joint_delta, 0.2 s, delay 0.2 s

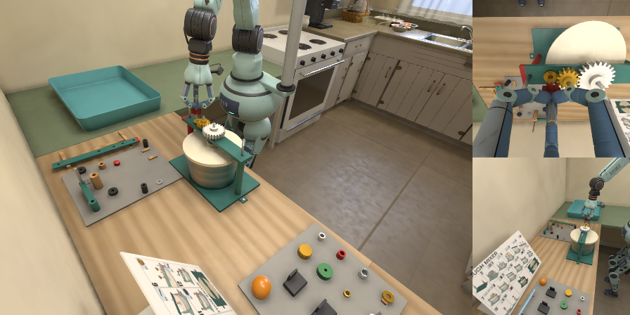R joints -27 15 113 -7 41 -28, 410 199 253, 11 1 -99, 49 87 6, 5, tips 0 -10 132, 9 5 132, -9 6 132. Torso joints 306. Base. Camera 828 817 661, -55 -53 -64, -74 67 7

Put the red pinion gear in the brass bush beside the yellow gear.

R505506493513509495495t500508494i489494491m510494493 B500500500
